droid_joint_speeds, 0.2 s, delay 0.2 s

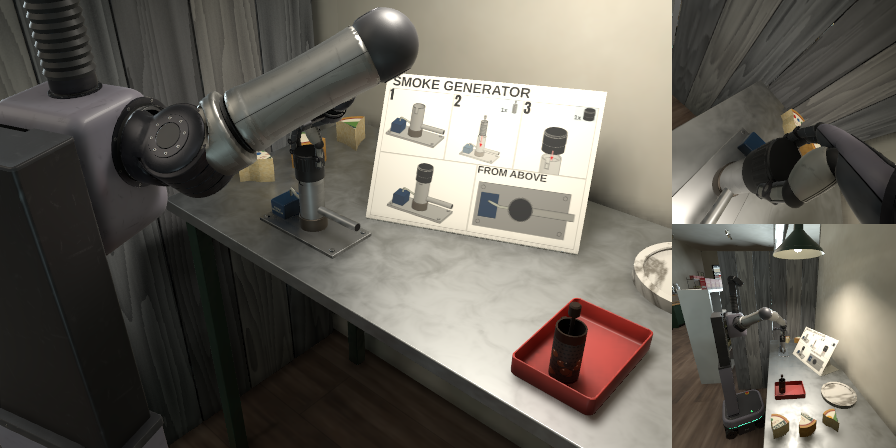R joints 133 50 32 113 135 29 138, 458 -107 1008, 0 0 -100, 40 92 0, 50, tips 12 9 104, 20 71 105, 5 72 105, -9 36 47. Torso joints 833. Base. Camera -528 -696 1563, 75 41 -52, 45 -89 -5

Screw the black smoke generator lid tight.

[0.00, 0.00, 0.00, 0.00, 0.00, 0.00, 0.00, 0.31, -0.001, -0.046, 0.003, 0.005, 0.029, 0.001, 0.000, 0.030, 0.004, 0.000, -0.008, 0.000, 0.000, 0.000, 0.000, 0.00]
